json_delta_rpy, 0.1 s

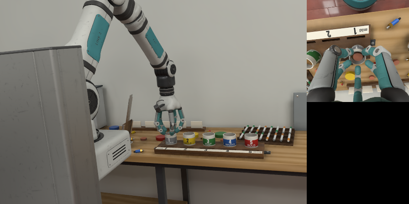R 555 -87 77, 3 1 -100, 86 51 3, 43, tips 0 -31 147, 29 -9 146, 17 23 146, -17 23 147, -25 -8 146. Base. Camera -591 -510 427, 91 38 -18, 37 -92 -9

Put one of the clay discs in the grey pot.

{"arm": {"position": {"x": -0.2, "y": 0.0, "z": 2.4}, "grip": 0.30}}
